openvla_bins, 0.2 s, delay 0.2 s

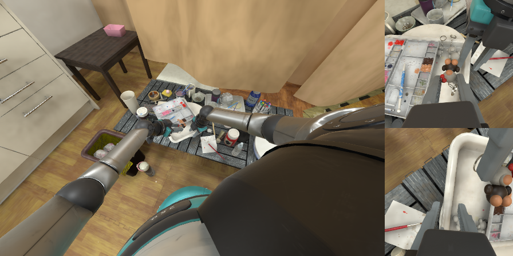R 2 27 750, -27 40 88, -48 -84 23, 30. L -73 -2 692, 48 -2 87, 67 65 -36, 26. Head -27 57. Camera 748, 0 -54 -84

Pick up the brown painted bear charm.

125 109 115 98 110 133 131 128 128 128 128 128 128 65 128 128
